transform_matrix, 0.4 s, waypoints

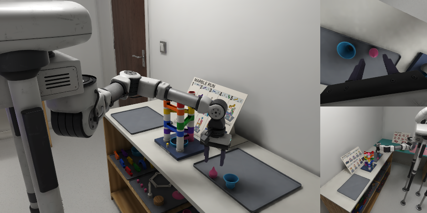R 745 -61 81, 0 0 -100, -46 89 0, 52. Base. Camera 47 -677 662, 54 76 -35, 81 -58 -2
matrix: -0.890 -0.456 0.000 0.745 -0.456 0.890 0.002 -0.061 -0.001 0.002 -1.000 0.081; gripper: 0.052
base: 0.000 0.000 0.000

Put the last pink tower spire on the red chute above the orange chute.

matrix: -0.890 -0.456 0.001 0.746 -0.456 0.890 0.002 -0.061 -0.001 0.002 -1.000 0.027
